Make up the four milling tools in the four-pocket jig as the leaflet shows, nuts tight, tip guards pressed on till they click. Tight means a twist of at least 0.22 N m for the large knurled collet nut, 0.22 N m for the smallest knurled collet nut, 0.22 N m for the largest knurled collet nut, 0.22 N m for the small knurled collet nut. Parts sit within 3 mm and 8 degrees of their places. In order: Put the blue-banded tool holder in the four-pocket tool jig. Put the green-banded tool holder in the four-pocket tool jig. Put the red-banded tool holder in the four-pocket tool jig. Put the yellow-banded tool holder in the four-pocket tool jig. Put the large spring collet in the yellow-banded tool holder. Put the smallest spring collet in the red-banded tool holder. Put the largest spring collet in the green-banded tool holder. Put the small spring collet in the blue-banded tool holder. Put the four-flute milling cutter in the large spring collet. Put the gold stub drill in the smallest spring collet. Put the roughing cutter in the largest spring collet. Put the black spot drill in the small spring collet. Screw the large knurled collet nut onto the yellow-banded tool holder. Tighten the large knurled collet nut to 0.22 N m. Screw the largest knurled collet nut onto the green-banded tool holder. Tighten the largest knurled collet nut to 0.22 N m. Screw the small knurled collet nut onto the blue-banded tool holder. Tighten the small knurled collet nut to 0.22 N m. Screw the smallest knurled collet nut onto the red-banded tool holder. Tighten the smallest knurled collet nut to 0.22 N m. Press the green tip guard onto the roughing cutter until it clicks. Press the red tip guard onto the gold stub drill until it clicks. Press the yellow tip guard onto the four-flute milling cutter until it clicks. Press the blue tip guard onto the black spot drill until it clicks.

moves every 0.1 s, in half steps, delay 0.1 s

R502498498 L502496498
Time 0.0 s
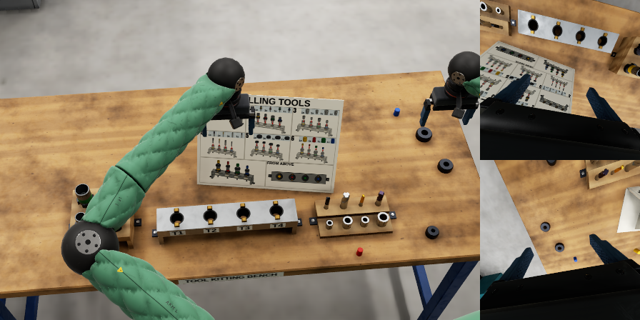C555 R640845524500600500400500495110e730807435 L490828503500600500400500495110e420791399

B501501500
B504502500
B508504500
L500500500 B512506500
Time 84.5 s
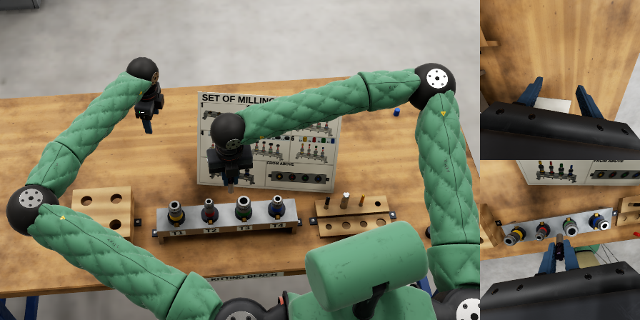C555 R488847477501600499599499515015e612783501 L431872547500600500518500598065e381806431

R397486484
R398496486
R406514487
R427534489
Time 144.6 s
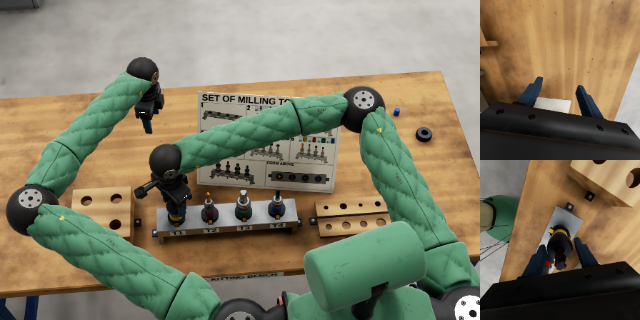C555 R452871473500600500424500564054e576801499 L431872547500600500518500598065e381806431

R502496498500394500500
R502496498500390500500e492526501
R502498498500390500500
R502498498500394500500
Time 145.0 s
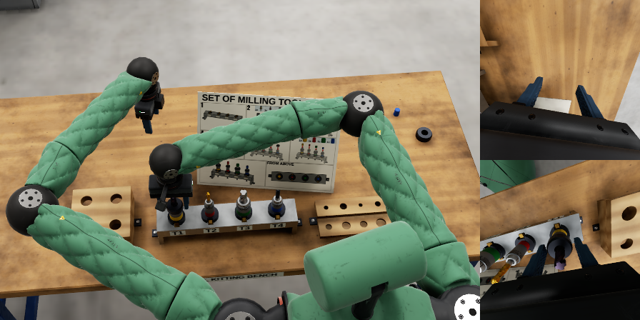C555 R453871472500600500401500486054e576806500 L431872547500600500518500598065e381806431

R502498498500392500500
R504496499500390500500
R504496499502390500500
R502498498502390500500
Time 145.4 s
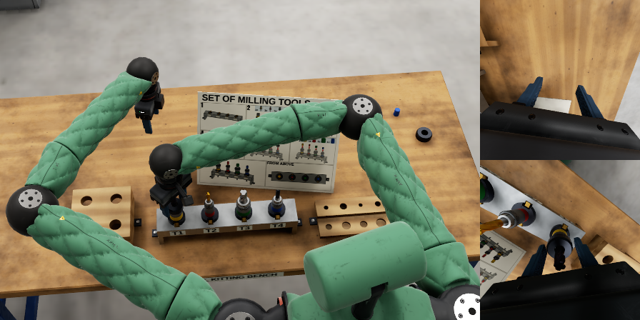C555 R453871473500600500443500418054e576810500 L431872547500600500518500598065e381807431

R501498496500400500500
R502496498500438500500
R502496500500480500500
hold
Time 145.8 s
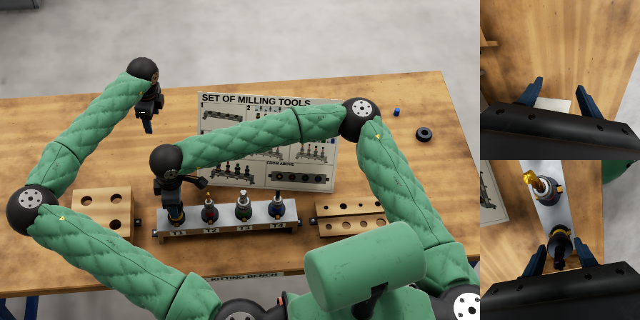C555 R453871472500600500508500400054e576813501 L431872547500600500518500598065e381807431

R502496498500500500460
R502496498500500500460
R502498498500500500460
R502498498500500500460
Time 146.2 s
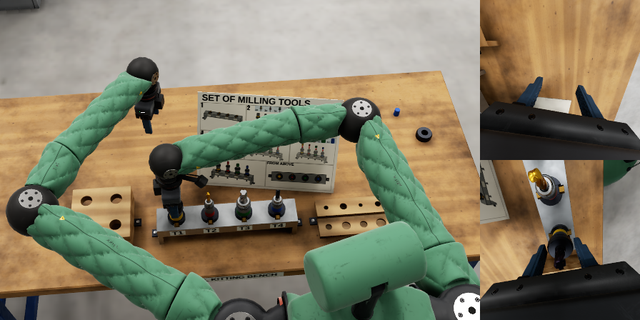C555 R453871473500600500510500400045e576813501 L431872547500600500518500598065e381807431

R502498498500500500490
R502498498500500500490
R502498498500500500490
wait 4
R502498498500546500500
R502498498500592500500
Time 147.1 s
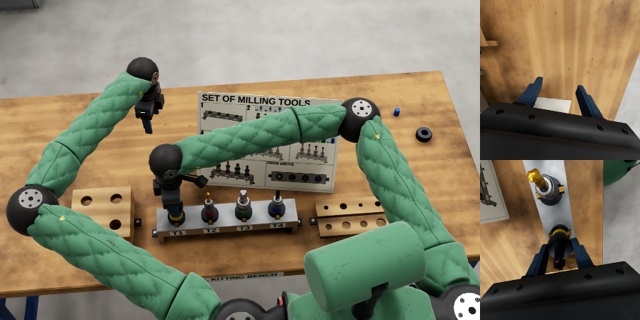C555 R453871472500600500510500400045e576813501 L431872547500600500518500598065e381807431

R502498498500608502500
R502498498500610502500
R504498497500608500500e491488496
R502498498500606500500
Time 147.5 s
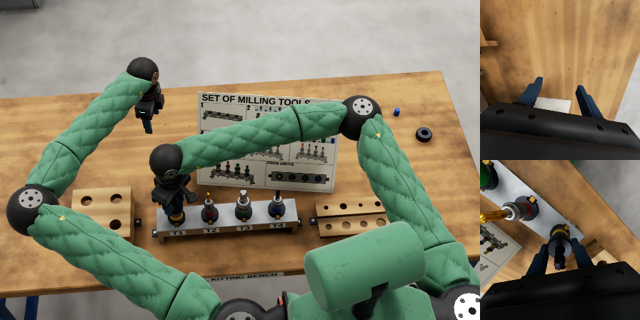C555 R453871473500600500438500422045e576810500 L431872547500600500518500598065e381807431

R502498498500608500500
R502498498500608500500
R502498498500610500500
R502498498500608500500
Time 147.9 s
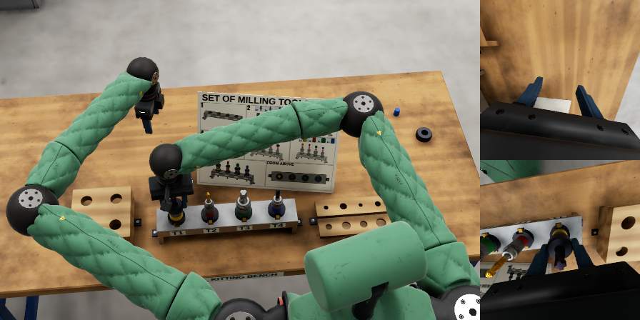C555 R453871473500600500400500493045e576806500 L431872547500600500518500598065e381806431

R502498498500608500500
R502498498500610500500e488480492
R502498498502608500500
R502498498502612500500
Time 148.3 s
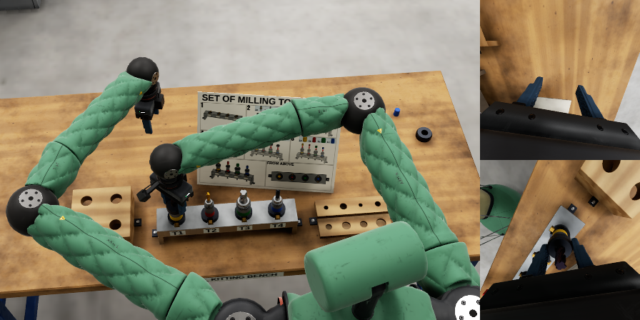C555 R453871473500600500427500568044e576800498 L431872547500600500518500598065e381806431

R502498498500608500500
R502498498500608500500
R502498498500608500500
R502498498500608500500
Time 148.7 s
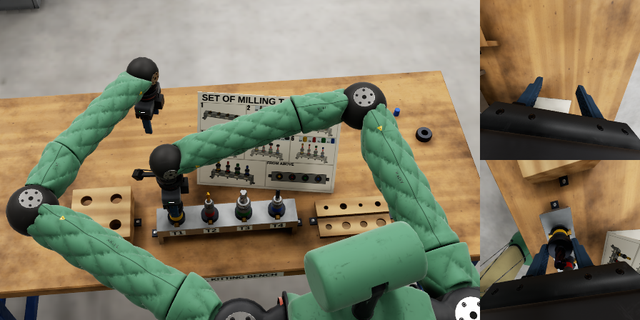C555 R453871472500600500503500600044e575794497 L431872547500600500518500598065e381806431

R502498498500608500500
R502498498500610500500
R502498498500606500500e485472484
R502498498500608500500
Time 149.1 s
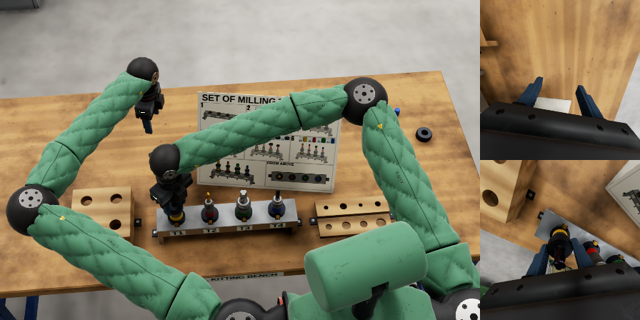C555 R453871472500600500576500565044e574786494 L431872547500600500518500598065e381806431

R502498498500610500500
R502498498502608500500
R502498498502608500500
R502498498500606500500
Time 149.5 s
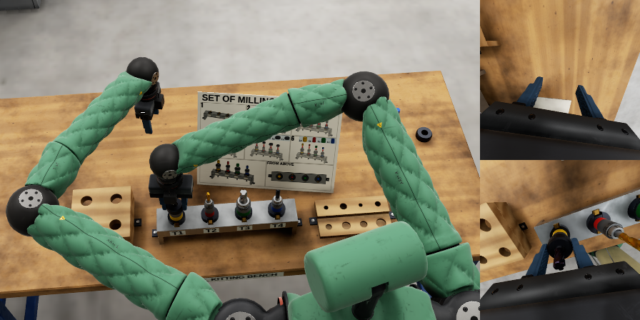C555 R453871472500600500599500487044e572777489 L431872547500600500518500598065e381806431

R502498498500608500500
R502496498502602500510
R502496498502562500500
hold
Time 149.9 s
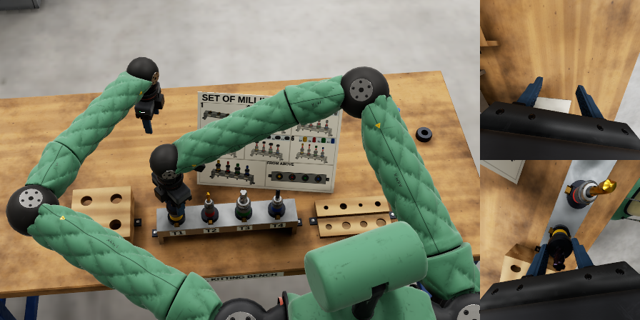C555 R453871472500600500560500420044e569766483 L431872547500600500518500598065e381806431

hold
R504496499500494500500
R504498499500460500500
R502498498500424500500
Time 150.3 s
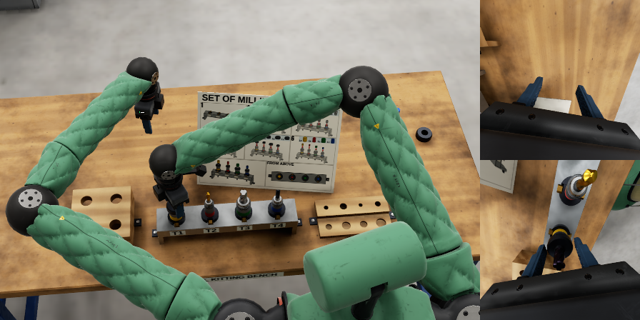C555 R453871472500600500553500415054e569765482 L431872547500600500518500598065e381806431

R502496498500410500500
R502496500500408500500
R502498498500406500500
R502498498502406500500
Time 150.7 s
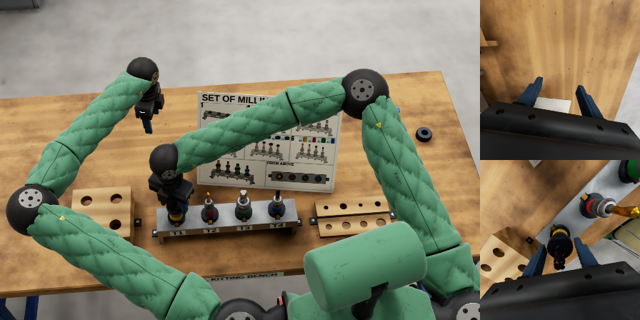C555 R453871473500600500593500464054e572774488 L431872547500600500518500598065e381806431

R502496498502408500500
R504498497500408500500
R502498498500408500500
R502498500500408500500
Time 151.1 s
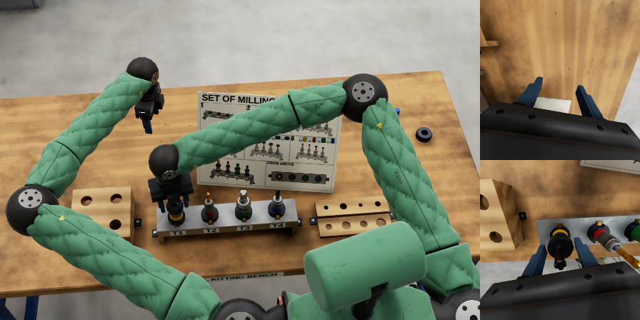C555 R453871472500600500594500535054e573783492 L431872547500600500518500598065e381806431

R502496498500406500500
R504496497500408500500
R502496498500406500500
R502498498500412500500
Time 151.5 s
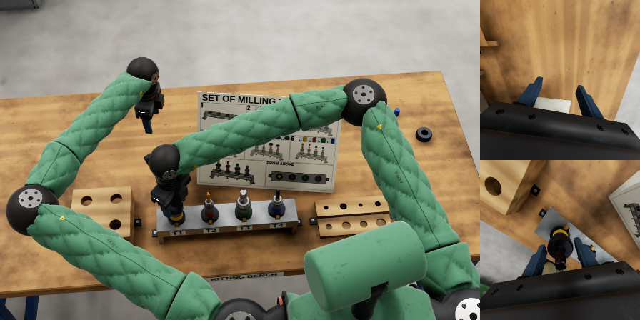C555 R453871472500600500549500587054e574790495 L431872547500600500518500598065e381806431

R502498498500446500500
hold
hold
R502496498500500502460
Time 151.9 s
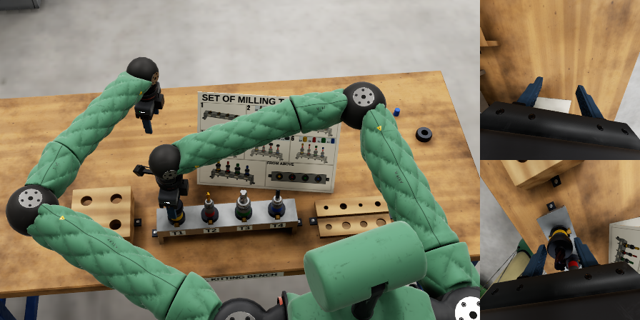C555 R453871473501600500509500600054e575794497 L431872547500600500518500598065e381806431

R504498497500500502460
R504498499500500500460
R502496498500500500460
R502496498500500500490
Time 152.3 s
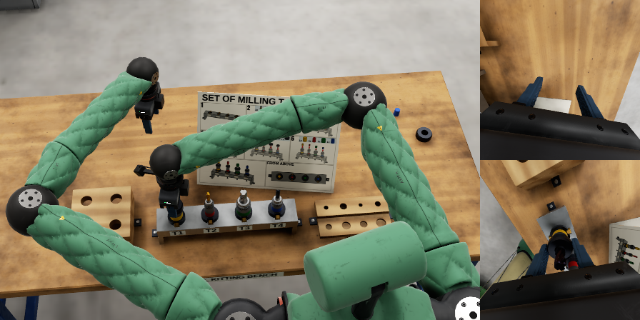C555 R453872472500600500509500600045e575794497 L431872547500600500518500598065e381806431

R502496498500500500490
R502496498500508500490
R502496498500546500500e489492494
R502496498500586500500
R502496498500604500500
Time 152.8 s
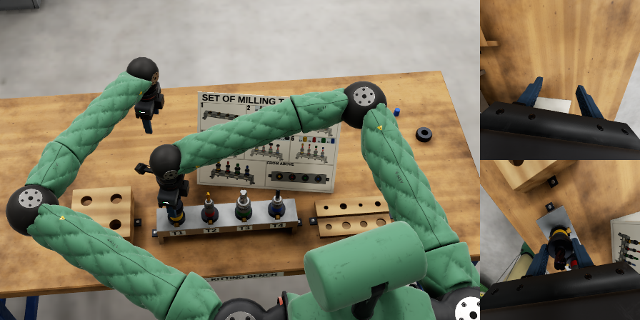C555 R453872472500600500524500597045e575792496 L431872547500600500518500598065e381806431

R502496498500606500500
R502496498500604500500
R502496498500604500500
R502496498500590500500
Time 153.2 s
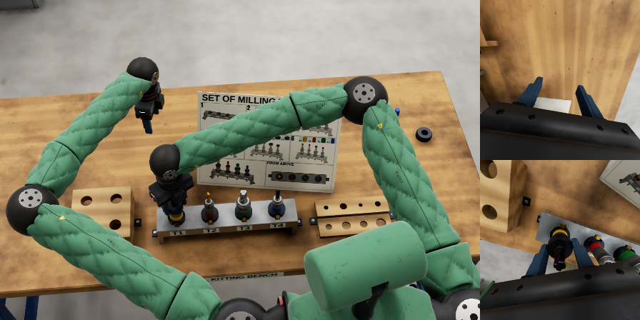C555 R453872472500600500586500551045e574785493 L431872547500600500518500598065e381806431

R502496498500572500500
R502496498500556500500
R502496498502544500500e486488488
R502496498502538500500
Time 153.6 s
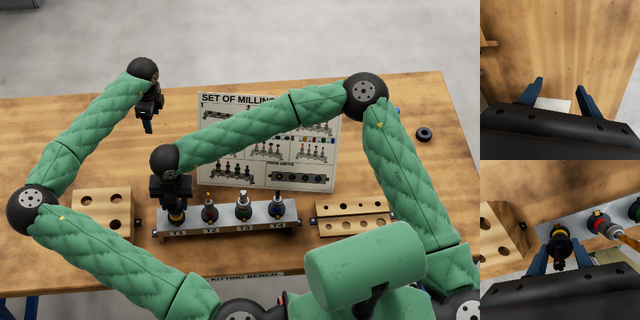C555 R453872472500600500600500496045e573779491 L431872547500600500518500598065e381806431

R502496498500534500500
R502496498500532500500
R502496498500532500500
R502496498500532500500
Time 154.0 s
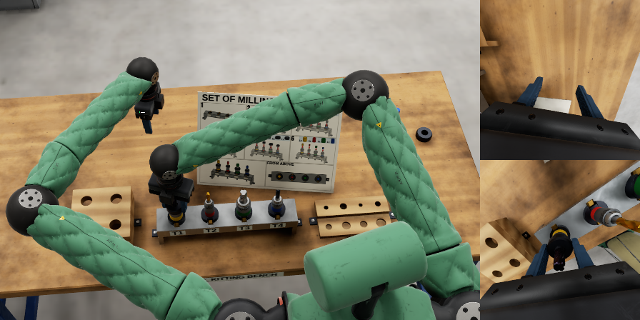C555 R453872473500600500595500469045e572775488 L431872547500600500518500598065e381806431

R502496498500532500500
R502496498500524500500
R502496498500498500500
R502496498500490500500
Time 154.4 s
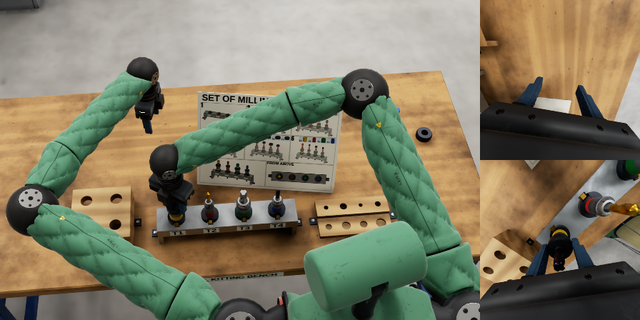C555 R453872473500600500587500451045e571772487 L431872547500600500518500598065e381806431

hold
hold
hold
R504496497500500500515
hold
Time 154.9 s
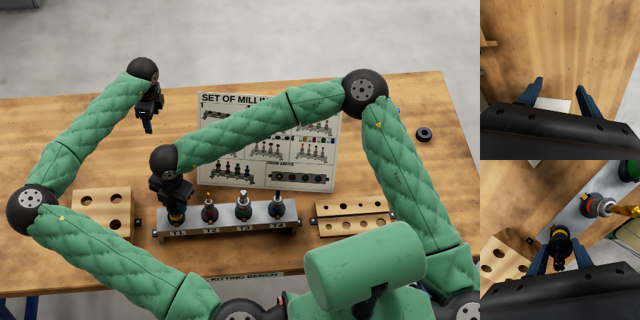C555 R453872472500600500589500454045e571773487 L431872547500600500518500598065e381806431

hold
hold
R502496500
R502476500500494500500
R502448498500484500500
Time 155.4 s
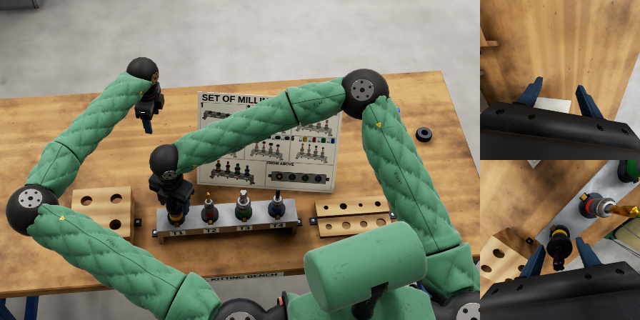C555 R453871473500600500589500454060e571773487 L431872547500600500518500598065e381806431

R504422497500472500503
R507408497500462500511
R530422496500458500500
R558446495500456500514
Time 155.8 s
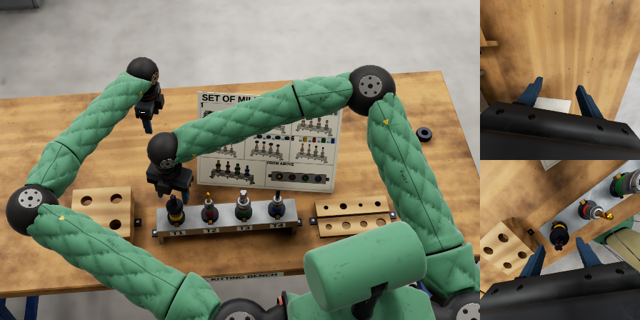C555 R453857472500600500596500473061e575769487 L431872547500600500518500598065e381806431

R584476494500454500500
R603498495500450500500
R611512494500448500500
R612518491500448500500
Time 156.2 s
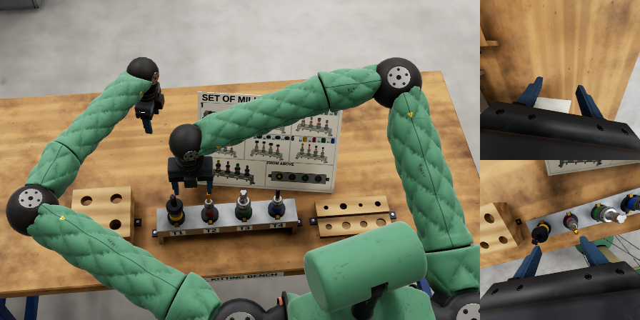C555 R470851472500600500600500508075e592768492 L431872547500600500518500598065e382806431

R611518494500448500500
R609518496500448498500
R612518500500448498500
R609518506500448498500
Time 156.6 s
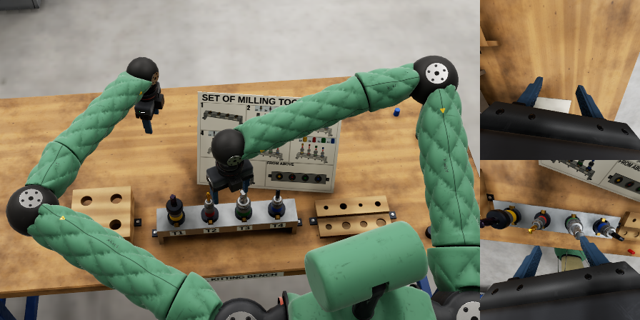C555 R494855471500600501588500547075e615773497 L431872547500600500518500598065e381806431

R607518517500448498500
R606520523500448498500e605544507
R605520527500448500500e606544499
R606518533500448500500e611548494
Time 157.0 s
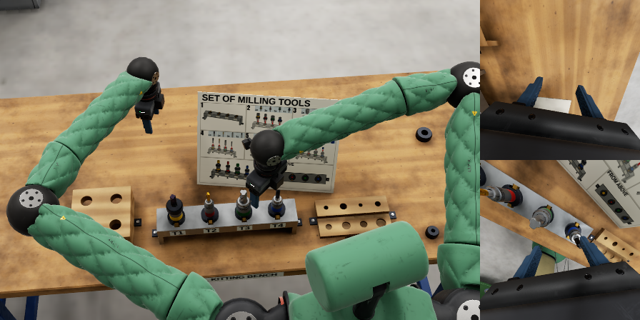C555 R518860475500600501563500578075e639781499 L431872547500600500518500598065e381806431

R601518538500450498500e604550491
R597520543500450498500e597544484
R596520547500448500500
R595518550500448500500
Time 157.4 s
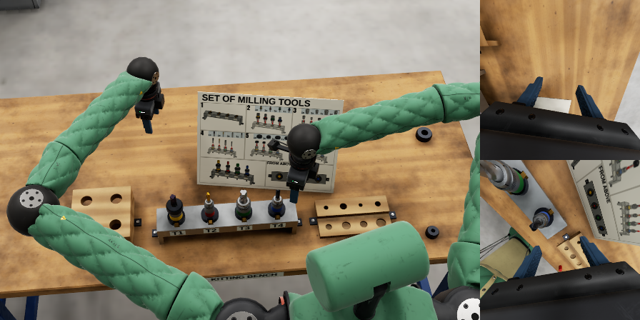C555 R540864484500600500528500596075e664790496 L431872547500600500518500598065e381807430

R593518554500448498500
R593518560500448498500e582540469
R591518560502448500500e577538465
R589518561502448500500e571536464
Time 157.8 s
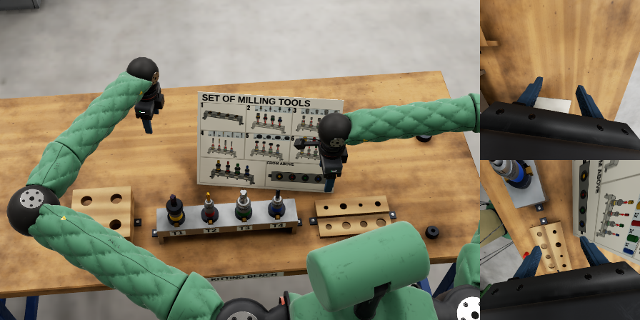C555 R561869496500600499488501599075e686799489 L431872547500600500518500598065e381807430

R589520561500448500500e561538466
R587518563500448500500e561532464
R587518563502448500500
R589518563502446500500
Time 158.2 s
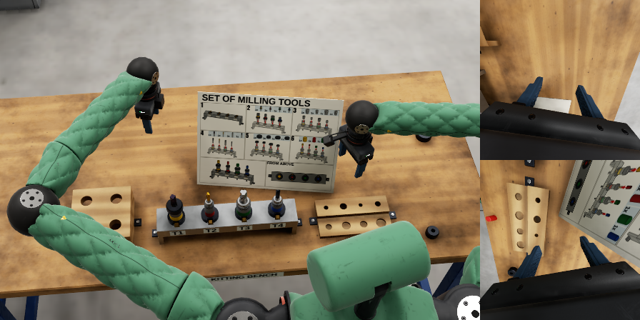C555 R580874510499600500450500587075e702805479 L431872547500600500518500598065e381807430

R587518561500448500500
R589518563500448498500
R587518561502448498500e532516474
R587518561502448500500
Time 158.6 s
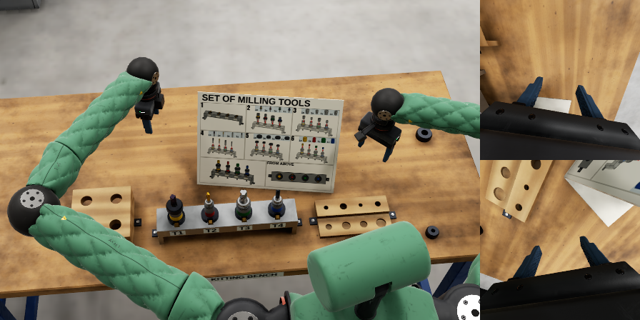C555 R599878525500600499420500560075e713812471 L431872547500600500518500598065e381807430

R589518563502448500500
R587520561500448500500
R587518561500448500500
R589518561502448500500e510514490
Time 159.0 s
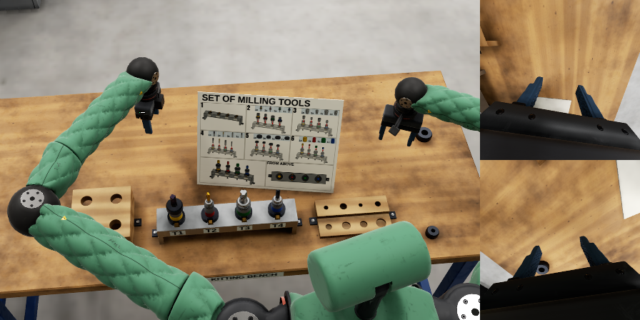C555 R618883539500600500403500524075e720816464 L431872547500600500518500598065e381807430

R589518561502448500500e505510495
R587520563502448500500e502516500
R577530555502452500500e495518507
R563540545502456500500
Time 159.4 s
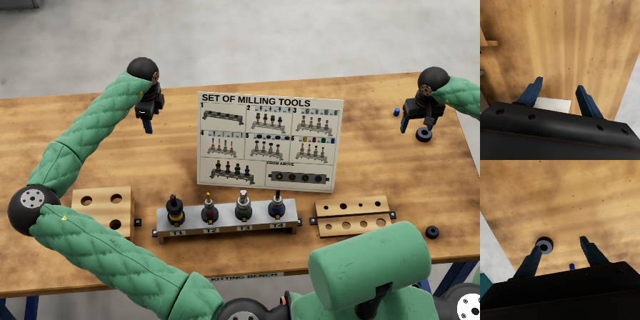C555 R638888553499600500401499484075e724818461 L431872547500600500518500598065e381807430

R542540529502470498500
R521534512502486498500
R505520503
hold
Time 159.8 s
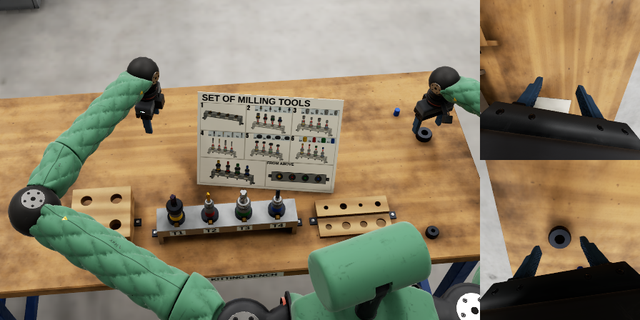C555 R648897561500600500408500461075e724822461 L431872547500600500518500598065e381807430

R500498498500500500500
hold
R502500498
R501514496
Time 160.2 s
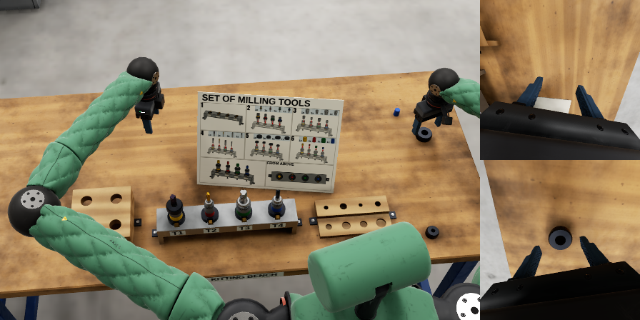C555 R648898561500600500408500461075e724822461 L431872547500600500518500598065e381807430

R501532492
R501536494
R502528498
R500514498
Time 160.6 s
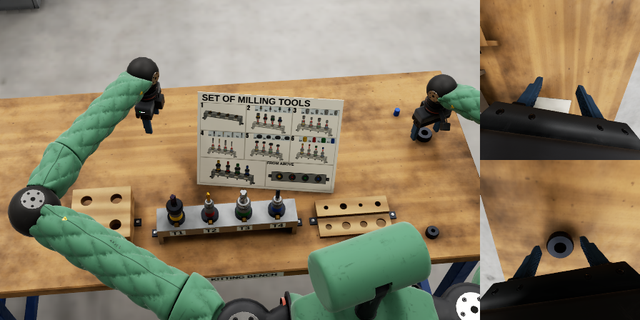C555 R648905560500600500408500461075e724825461 L431872547500600500518500598065e381807430

hold
hold
R502496498500500500460
R502496498500500500460
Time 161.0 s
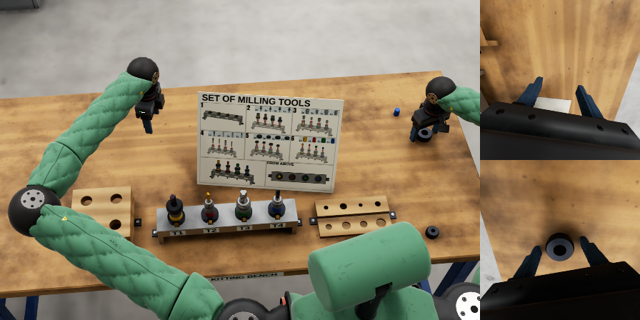C555 R647906560500600500408500461075e724826461 L431872547500600500518500598065e381807430

R502498498500500502460
R500498498500500502490
R500496498500500500490
R497478496500498500490
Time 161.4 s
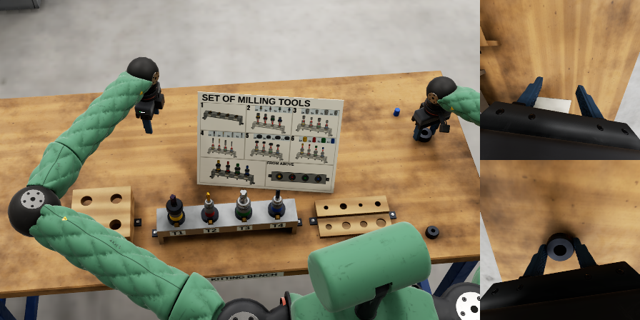C555 R647906560500600500408500461050e724826461 L431872547500600500518500598065e381807430

R493454493500496500500
R475440476500490500500
R449436455500482500500e493476507
R432446441500480500500e488474512
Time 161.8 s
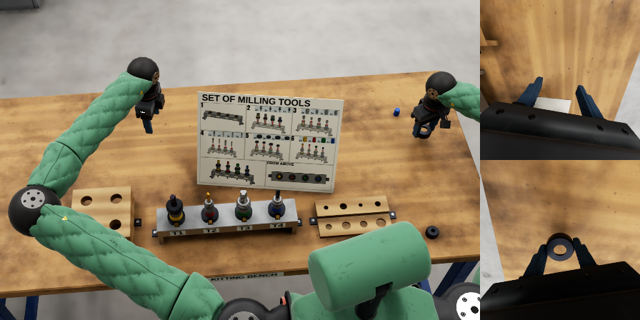C555 R643897556500600500410500455050e725823460 L432872547500600500518500598065e381807430

R426460439500480500500
R423468435498478500500
R422468433498478500500
R423470435500480500500
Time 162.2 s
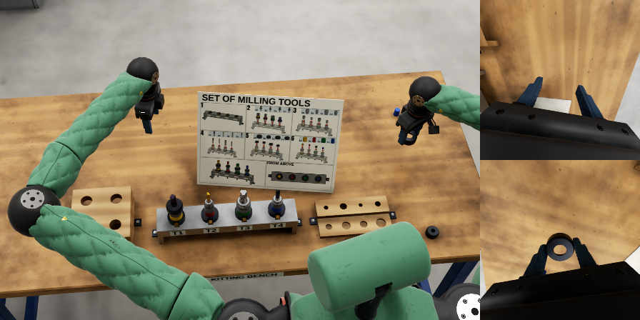C555 R627888543500600500419500442050e724819461 L431872547500600500518500598065e381807430

R420468433500480500500
R420468433498480500500e471486532
R423468437498480502500e467480533
R421468437500478502500
